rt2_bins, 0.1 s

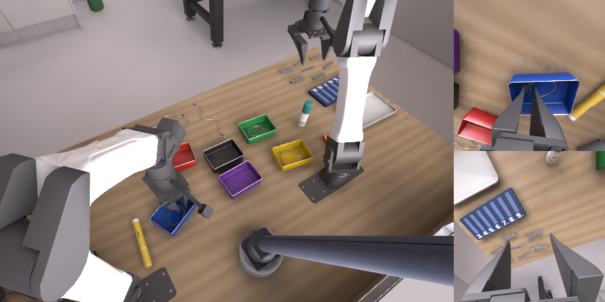R 379 -476 133, -2 -1 -100, 25 97 -1, 75. L 198 105 17, 4 -1 -100, -19 98 -2, 16. Camera -82 149 646, 48 -31 -82, -53 -85 1

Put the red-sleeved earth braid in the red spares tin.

0 128 128 128 128 128 128 0 128 128 128 128 128 128 199
